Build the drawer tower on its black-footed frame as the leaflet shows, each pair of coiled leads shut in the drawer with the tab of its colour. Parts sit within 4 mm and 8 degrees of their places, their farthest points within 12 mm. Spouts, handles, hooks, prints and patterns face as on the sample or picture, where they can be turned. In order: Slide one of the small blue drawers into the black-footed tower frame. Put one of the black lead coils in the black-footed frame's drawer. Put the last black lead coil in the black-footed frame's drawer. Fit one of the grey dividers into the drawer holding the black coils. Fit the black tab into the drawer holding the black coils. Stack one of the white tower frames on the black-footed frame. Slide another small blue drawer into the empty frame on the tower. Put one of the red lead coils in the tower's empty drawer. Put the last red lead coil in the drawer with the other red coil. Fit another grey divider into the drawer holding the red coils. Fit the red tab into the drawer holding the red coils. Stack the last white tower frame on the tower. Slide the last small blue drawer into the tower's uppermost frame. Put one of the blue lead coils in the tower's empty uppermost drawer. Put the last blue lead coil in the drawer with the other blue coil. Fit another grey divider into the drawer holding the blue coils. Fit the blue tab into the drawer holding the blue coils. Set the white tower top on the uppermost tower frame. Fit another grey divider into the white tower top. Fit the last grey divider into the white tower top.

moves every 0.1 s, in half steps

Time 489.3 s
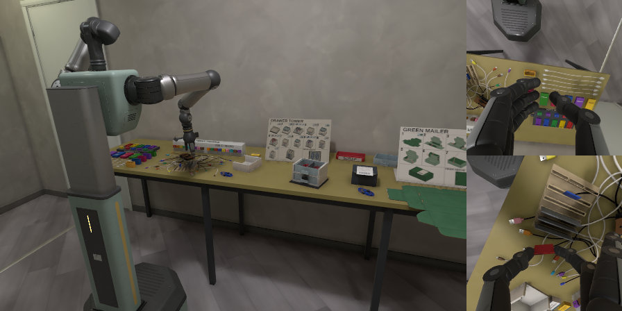C519 R434637665509599506467497594031t500475645i523596635m500523646r477594637e472524619 L300582682500600500405500531015t500517644i523485646m500484646r477485646e329456633

R577476439500466500500e569496412
R577476439498466499500e562494407
R579474439498466499500e557506398
R576474441500468500500e551504391
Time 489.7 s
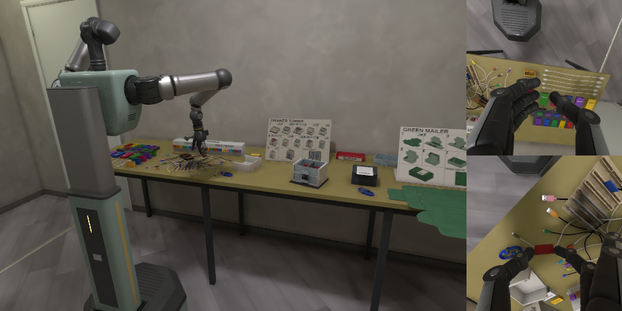C519 R451631652507599508444497583031t500475645i523596635m500523646r477594637e486523597 L300582682500600500405500531015t500517644i523485646m500484646r477485646e329457633

R577476439500468500500
R576474442500468500500
R571478443498468499500e524512395
R569476448498470499500
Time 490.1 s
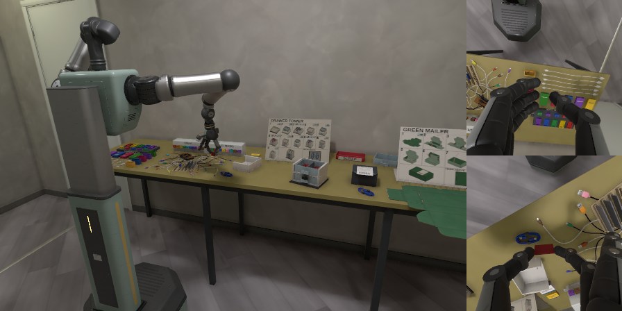C519 R467627639504599510426496567031t500475645i523596635m500523646r477594637e494524572 L300582682500600500405500531015t500517644i523485646m500484646r477485646e329456633

R554482457498476499500
R536486471500484500500
R514494486501492498500
R503496497
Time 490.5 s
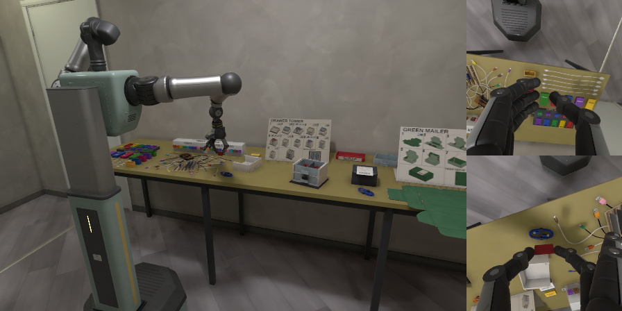C519 R476624632503599510418497557031t500475645i523596635m500523646r477594637e495526560 L300582682500600500405500531015t500517644i523485646m500484646r477485646e329457633

hold
hold
R496498498
hold
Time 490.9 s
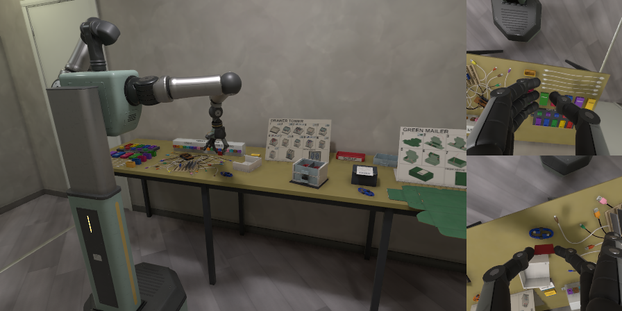C519 R476624632504599510418497557031t500475645i523596635m500523646r477594637e495526560 L300582682500600500405500531015t500517644i523485646m500484646r477485646e329457633

B500498500
B500493499
B501485499
B501477499
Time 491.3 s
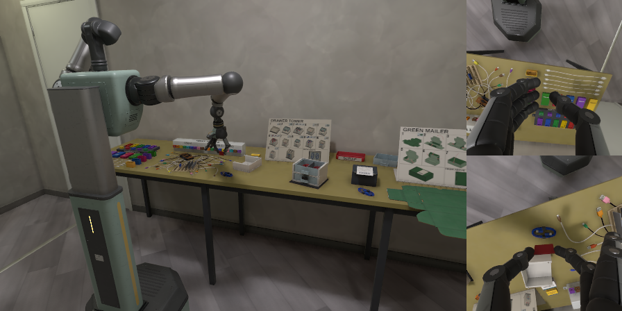C519 R479624631504599510418497557031t500475645i523596635m500523646r477594637e498526559 L303582682500600500405500531015t500517644i523485646m500484646r477485646e332457632

B501469498
B501462497
B501456497
B502452497
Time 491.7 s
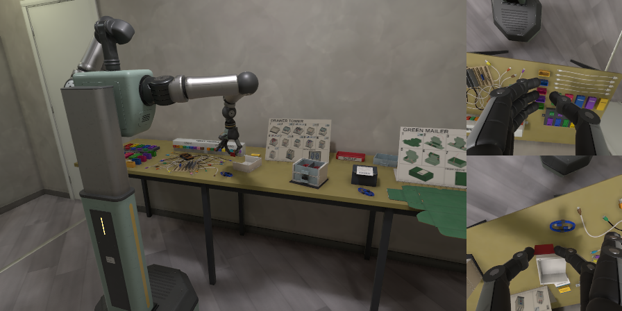C519 R497624625504599510419497558031t500475645i523596635m500523646r477594637e513526553 L321582677500600500405500532015t500517644i523485646m500484646r477485646e347457627

B502446496
B502442496
B502439496
B502438496
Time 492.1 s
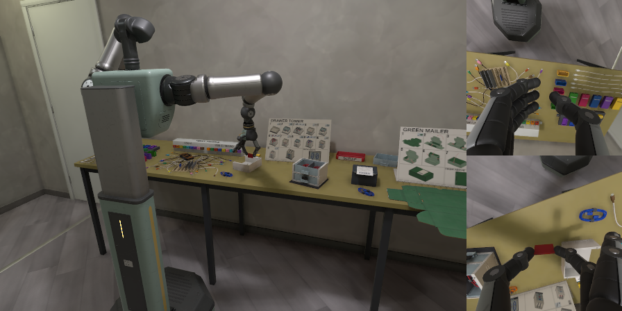C519 R522624616504599510419497559031t500475645i523596635m500523646r477594637e536526544 L347582670500600500406500533015t500517644i523485646m500484646r477485646e372457620

B502436495
B502436495
B502437496
B502439496
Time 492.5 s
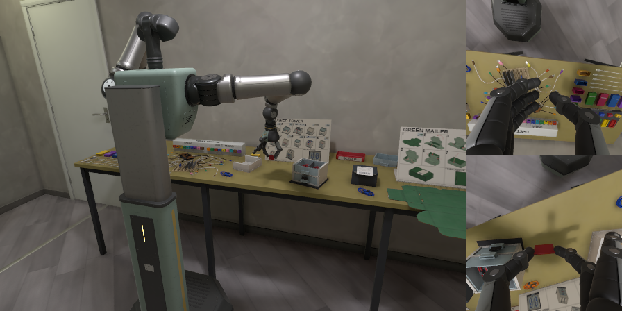C519 R549624605504599510420497560031t500475645i523596635m500523646r477594637e562526534 L375582661500600500406499535015t500517644i523485646m500484646r477485646e399457612

B502442496
B501446496
B501451497
B501456497
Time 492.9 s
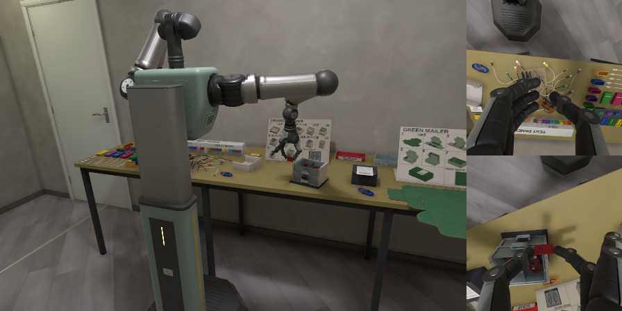C519 R572624596504599510421497561031t500475645i523596635m500523646r477594637e585526524 L398582654500600500407499536015t500517644i523485646m500484646r477485646e422457604

B502462497
B501469498
B501477498
B500485499
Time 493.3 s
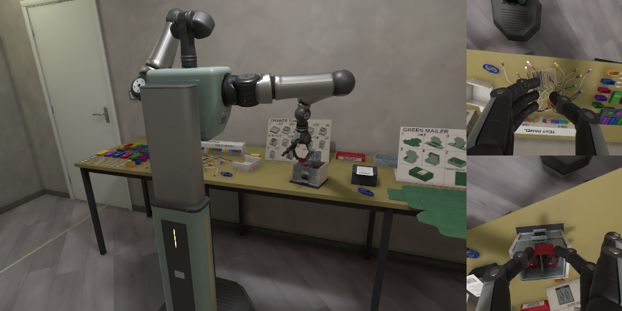C519 R584624591504599510421497562031t500475645i523596635m500523646r477594637e598526519 L411582650499600500407499536015t500517644i523485646m500484646r477485646e436457600

B500492499
hold
hold
hold
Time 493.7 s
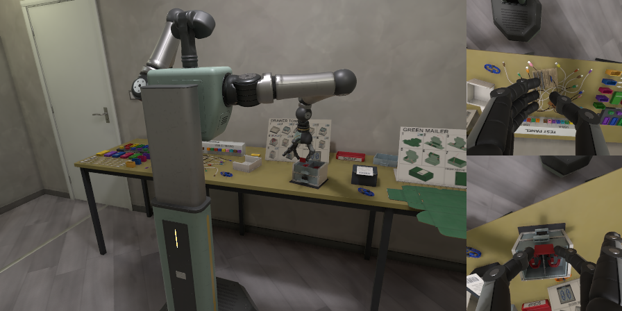C519 R584624591504599510421497562031t500475645i523596635m500523646r477594637e600526518 L411582650500600500407500536015t500517644i523485646m500484646r477485646e438457599

hold
hold
hold
hold
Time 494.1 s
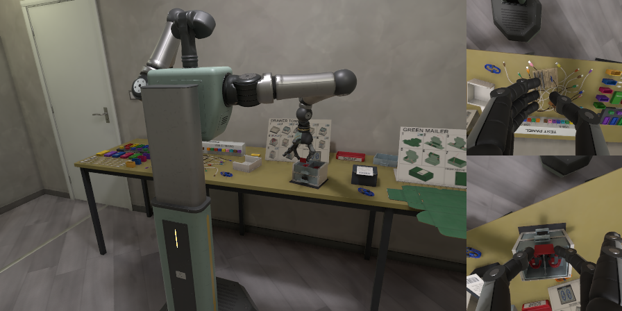C519 R585624591504599510421497562031t500475645i523596635m500523646r477594637e600526517 L412582650500600500407499536015t500517644i523485646m500484646r477485646e438457599

hold
R496498498
R501506498
R507516499
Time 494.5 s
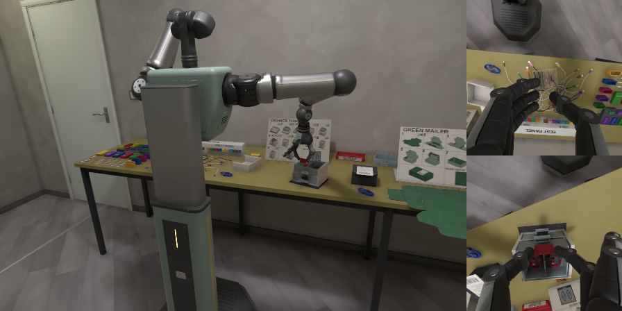C519 R585625591504599510421497562031t500475645i523596635m500523646r477594637e600526517 L412582650500600500407500536015t500517644i523485646m500484646r477485646e438457599

R509520499
R504518500500498500500
R502510501
hold
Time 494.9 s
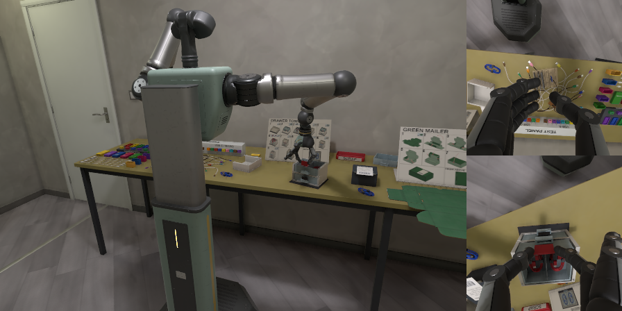C519 R587629591504599510421497561031t500475645i523596635m500523646r477594637e600527518 L412582650500600500407500536015t500517644i523485646m500484646r477485646e438457599

hold
hold
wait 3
R494496498
R494496500
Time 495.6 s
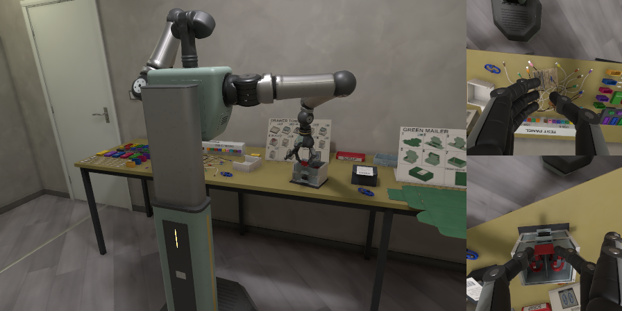C519 R587629591504599510421497561031t500475645i523596635m500523646r477594637e600527518 L412582650500600500407500536015t500517644i523485646m500484646r477485646e438457599

hold
hold
R496498498
hold
R498502499
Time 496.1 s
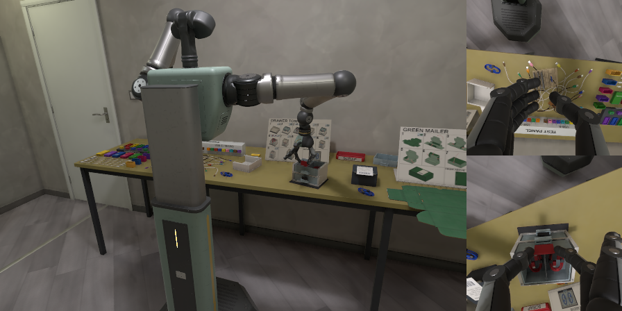C519 R586629591504599510421497561031t500475645i523596635m500523646r477594637e600527518 L412582650500600500407500536015t500517644i523485646m500484646r477485646e438457599

R501508503
R502514505
R503518508
R505520509498502499500
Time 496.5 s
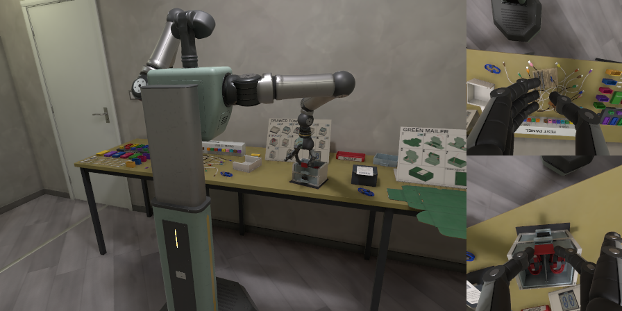C519 R588632592504599510421497561031t500475645i523596635m500523646r477594637e600528521 L412582650500600500407500536015t500517644i523485646m500484646r477485646e438457599

R503520508
R503518508
R502514505501500498500
R501510503e500512506 Le501502503
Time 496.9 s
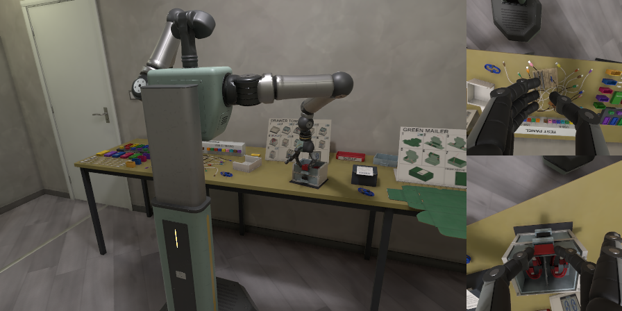C519 R589636594505599509421498562031t500475645i523596635m500523646r477594637e600529524 L412582650500600500407500536015t500517644i523485646m500484646r477485646e438457599

hold
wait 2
R498498499
hold
hold
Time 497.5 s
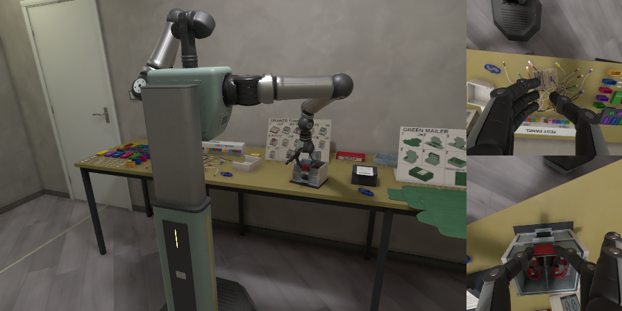C519 R589637594505599509421498562031t500475645i523596635m500523646r477594637e600530524 L412582650500600500407500536015t500517644i523485646m500484646r477485646e438457599

hold
R498500499
R498504499
R498506499
R499506497
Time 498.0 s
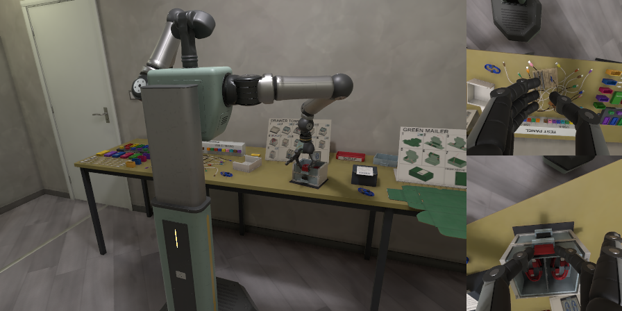C519 R589638594505599509421498562031t500475645i523596635m500523646r477594637e600530525 L412582650500600500407500536015t500517644i523485646m500484646r477485646e438457599

hold
hold
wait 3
R498500499
R498504499
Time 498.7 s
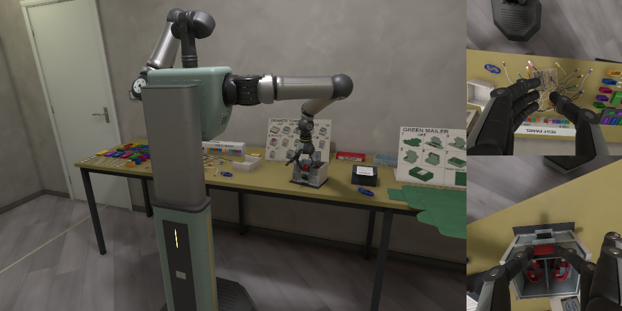C519 R589639594505599509421498562031t500475645i523596635m500523646r477594637e600531525 L412582650500600500407500536015t500517644i523485646m500484646r477485646e438457599

R498508499
R498506499
R496502498
hold
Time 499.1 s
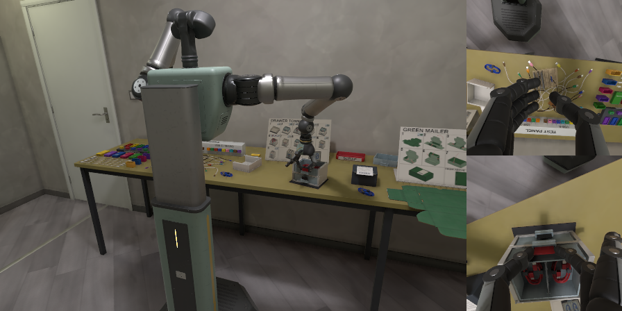C519 R589640594505599509421498562031t500475645i523596635m500523646r477594637e600531525 L412582650500600500407500536015t500517644i523485646m500484646r477485646e438457599

hold
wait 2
Rt500502500m500498500r500501499
Rt500501500m500499500r500501500
R498498499t500499500m500501500
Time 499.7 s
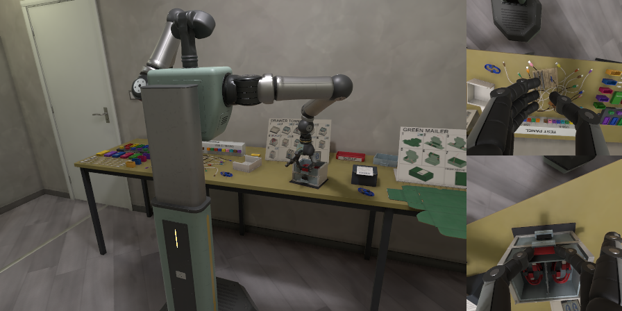C519 R589640594505599509421498562031t500475645i523596635m500524647r477593637e600531525 L412582650500600500407500536015t500517644i523485646m500484646r477485646e438457599

Rr500501499
Rt500498500m500501500
Rm500501500
Rt500495500m500505500r500501500
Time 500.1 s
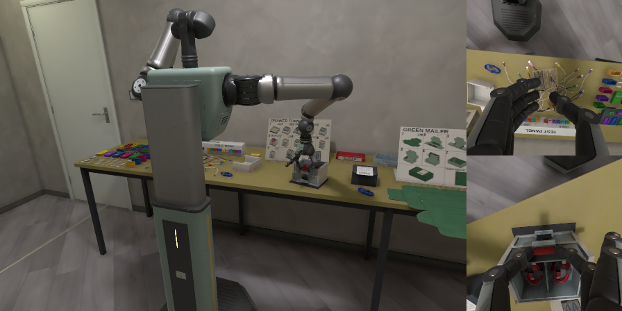C519 R589640594505599509421498562034t500473645i523596635m500525647r477594637e600531525 L412582650500600500407500536015t500517644i523485646m500484646r477485646e438457599

Rt500495500i500503497m500506500r500505496
Ri500505496r500506495
Rt500497500r500504496
Ri500506494r500507494
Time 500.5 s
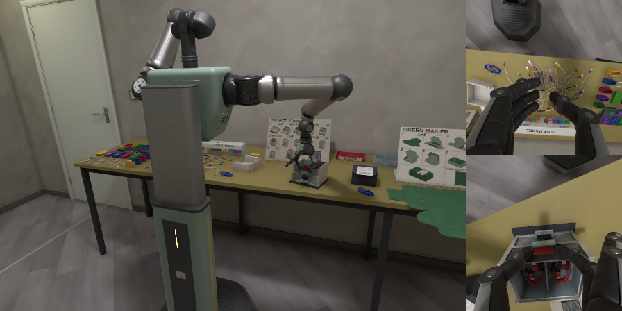C519 R589640594505599509421498562044t500469645i523598633m500530647r477596635e600531525 L412582650500600500407500536015t500517644i523485646m500484646r477485646e438457599

Ri500504496r500507494
R498492499i500503497
R498482499i500504496r500503497
R496470498i500504496
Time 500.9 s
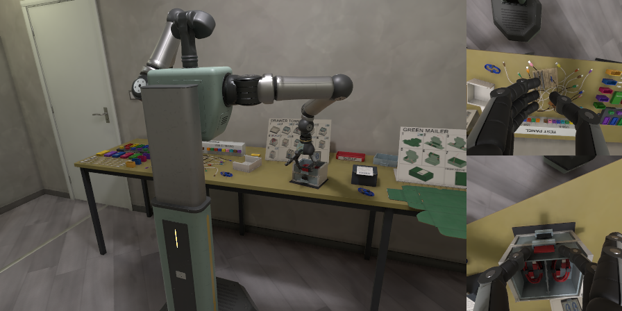C519 R589639594505599509421498562045t500468645i523599632m500531647r477602630e600531525 L412582650500600500407500536015t500517644i523485646m500484646r477485646e438457599

R495460496
R495458496
R495464496
R497476497
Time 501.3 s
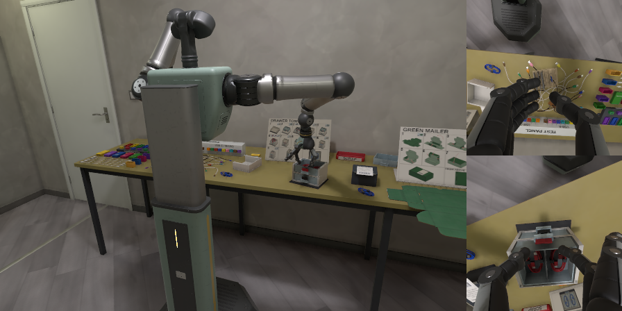C519 R589631594505599510421498562045t500468645i523599633m500531647r477602629e600529521 L412582650500600500407500536015t500517644i523485646m500484646r477485646e438457599

Ri500504496
hold
hold
hold
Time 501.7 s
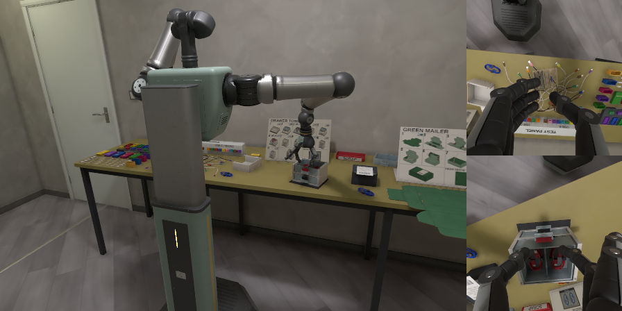C519 R589630594505599509421498562045t500468645i523598633m500531647r477602629e600529521 L412582650500600500407500536015t500517644i523485646m500484646r477485646e438457599

Ri500504496
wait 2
Rt500496501m500504501
Rt500478502m500522502
Rt500453496i500505495m500541498
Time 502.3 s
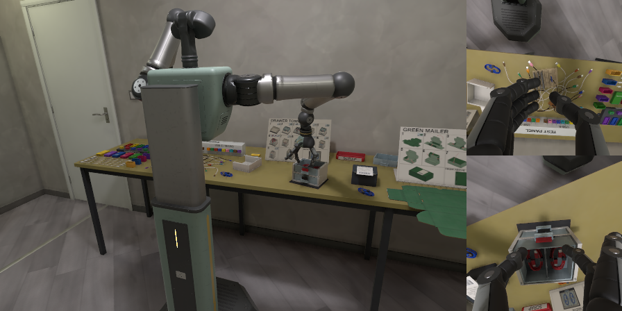C519 R589630594505599509421498562068t500457647i523598633m500543649r477602629e600529521 L412582650500600500407500536015t500517644i523485646m500484646r477485646e438457599

Rt500441484i500507493m500554489r500500499
Rt500450479i500508492m500545484
Rt500468481m500530484
Rt500483488i500506494m500518488
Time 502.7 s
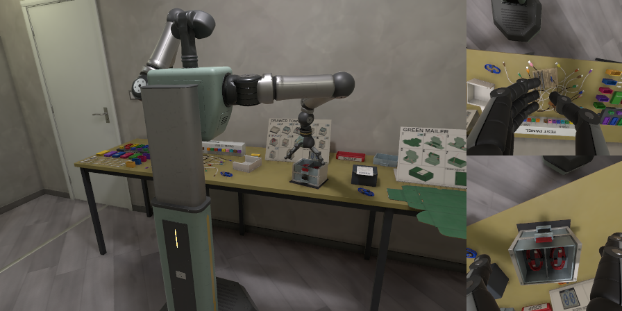C519 R589630594505599509421498562126t500406632i523601630m500595634r477601629e600529521 L412582650500600500407500536015t500517644i523485646m500484646r477485646e438457599

hold
Rt500493494r500501499
hold
Rt500497497
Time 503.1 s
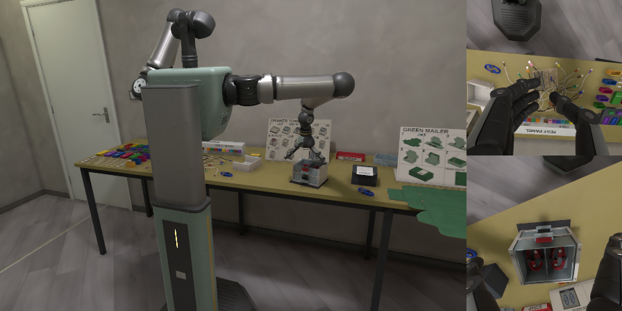C519 R589630594505599509421498562126t500399626i523602629m500602629r477601629e600529521 L412582650500600500407500536015t500517644i523485646m500484646r477485646e438457599

R491498505500504500500t500503503i500496502m500496503r500496503
R478500517499510502500i500494502m500494503r500494503
R462502534499520502500t500505505i500496502m500495503r500494504
R447506550497528501500t500504503m500496502r500497502
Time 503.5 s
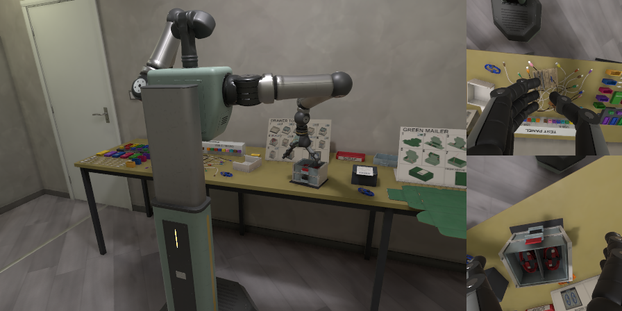C519 R583631599505600508429498570126t500402629i523596633m500596632r477595633e600529527 L412582650500600500407499536015t500517644i523485646m500484646r477485646e438457599

R436506560497534501500i500500499e486496596
R430506564498536504500t500503502i500502498r500499501e479500599
R430506566498538504500t500504503i500501499m500498501r500497501e472506599
R428508565498538504500t500500501i500499500m500499500r500500499e469510597
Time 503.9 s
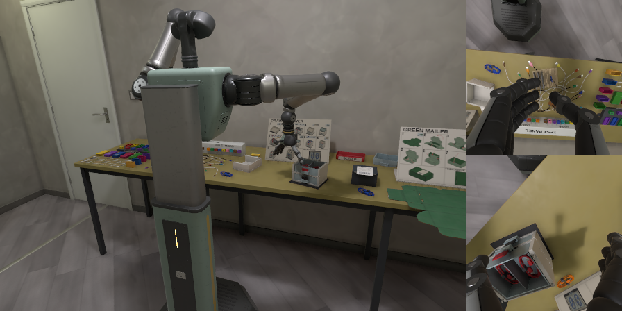C519 R569633613504600505450498587126t500405632i523597632m500594634r477593634e596529548 L412582650500600500407500536015t500517644i523485646m500484646r477485646e438457599

R430506564498538504500t500499499i500498501m500501500r500501499e464510593
R430506564498538504500i500498501m500501499e459514589
R433508563499536502500t500499499e455518583
R430508564501536503500e453520578
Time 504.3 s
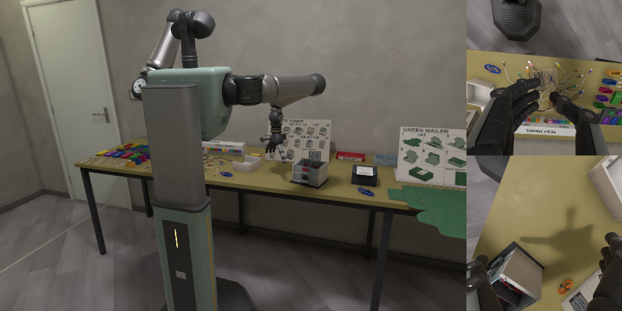C519 R554635628503600503476498597126t500404631i523595633m500593634r477595633e588532567 L412582650500600500407500536015t500517644i523485646m500484646r477485646e438457599

R430506566500538504500e448518574 Le500500504
R430506564500538504500
R433506563501538503500m500502499
R433510563501538503500
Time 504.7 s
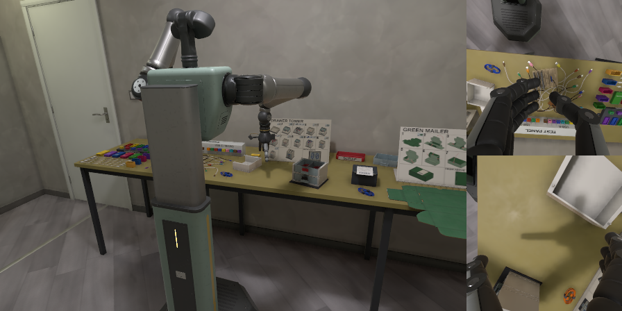C519 R540637642501600502505498600126t500404631i523595633m500594634r477595633e576536582 L411582650500600500407500536015t500517644i523485646m500484646r477485646e438457599

R432506565501538503500
R431508562501536503500 L499498497
R430506564503536503500e427516550
R430506564503538503500e419514551
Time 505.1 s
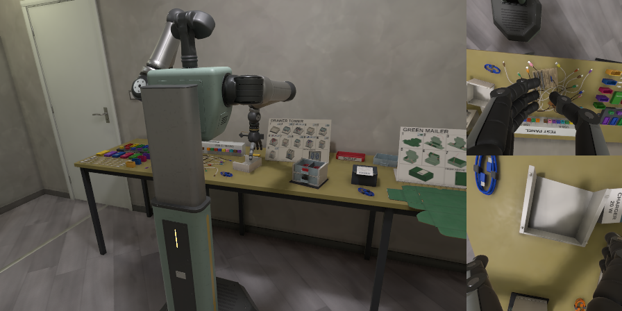C519 R525638657499600503533498594126t500404631i523595633m500595633r477595633e561541594 L411582650500600500407500536015t500517644i523485646m500484646r477485646e438457598

R434506566503536503500
R436508562503536503500
R445506551503530503500
R459502537502522501500
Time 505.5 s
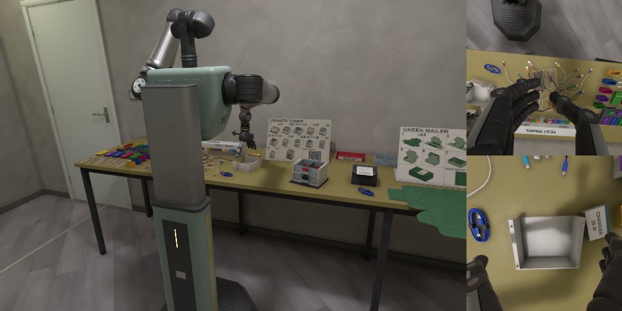C519 R512640670497600504555498583126t500404631i523595633m500595633r477595633e543544602 L411582650500600500407500536015t500517644i523485646m500484646r477485646e438456599

R476500521502514501500
R491500507
R501498498
R502498496
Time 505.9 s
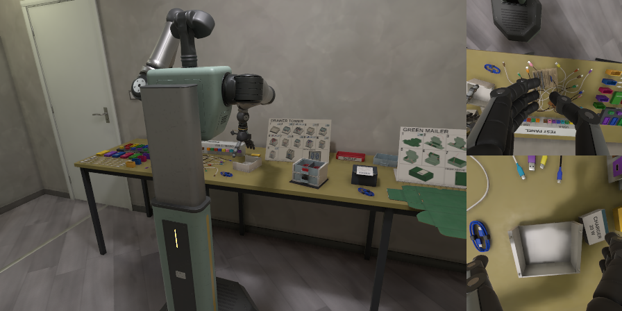C519 R510640672497600505559498581126t500404631i523595633m500595633r477595633e538545604 L411582650500600500407500536015t500517644i523485646m500484646r477485646e438456599

hold
hold
hold
hold
hold
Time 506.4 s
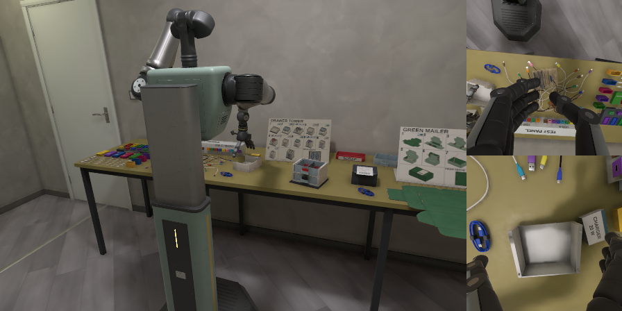C519 R510640672497600505559498581126t500404631i523595633m500595633r477595633e538545604 L411582650500600500407500536015t500517644i523485646m500484646r477485646e438456599

R504498495
hold
hold
hold
R510504491
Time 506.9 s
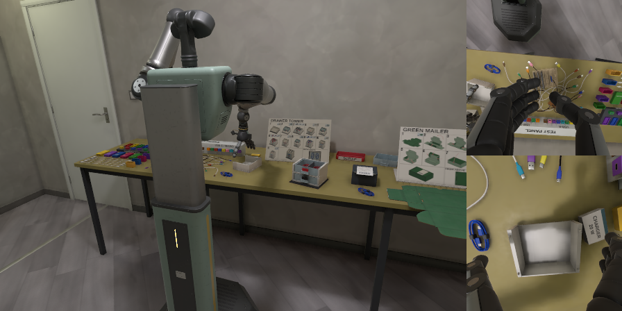C519 R510640672497600505559498581126t500404631i523595633m500595633r477595633e539545604 L411582650500600500407500536015t500517644i523485646m500484646r477485646e438456599

R521514487
R522530488
R515542489
R508544492
